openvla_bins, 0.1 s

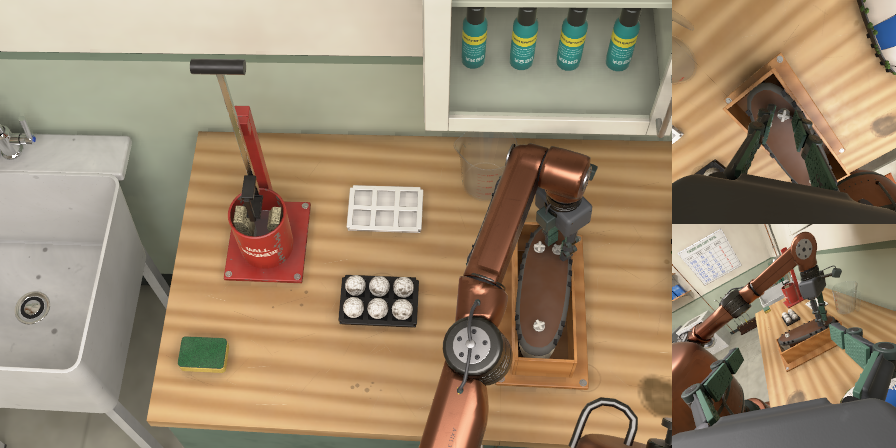R 663 110 1640, -90 -2 44, 30 -77 56, 138. L 439 39 1928, 15 48 86, 55 69 -48, 32. Camera 1872, -9 -48 -87

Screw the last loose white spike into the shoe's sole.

128 128 128 128 128 128 255 128 128 128 128 128 128 0
